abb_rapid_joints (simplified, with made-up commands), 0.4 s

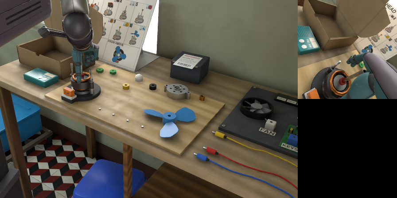R joints 1 79 -8 109 -23 -51 10, 472 -4 94, 5 5 -100, 98 21 6, 96, tips 15 -10 124, 23 103 125, 6 103 125, -10 41 65, -21 39 59. Torso joints 934. Base. Camera -455 -411 583, 84 16 -51, 20 -98 3
MoveAbsJ [1.4,78.8,-8.1,109.2,-23.1,-50.6,9.8], v10, fine, tool0;
g_MoveTo 96.0;
Set_thumb [15.2,-9.6,123.8];
Set_index [23.3,102.8,125.0];
Set_middle [6.4,102.9,125.5];
Set_ring [-10.0,40.7,65.3];
Set_little [-21.1,38.6,59.3];
Set_torso [934.2];
Set_base [0.0,0.0,0.0];

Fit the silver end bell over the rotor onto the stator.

MoveAbsJ [8.7,76.0,-11.3,107.0,-34.4,-48.2,14.7], v150, fine, tool0;
Set_thumb [15.3,-10.1,123.8];
Set_index [23.3,102.9,124.9];
Set_middle [6.3,103.2,125.5];
Set_ring [-10.0,41.0,66.0];
Set_little [-20.7,38.7,59.3];
Set_base [0.1,0.0,0.0];
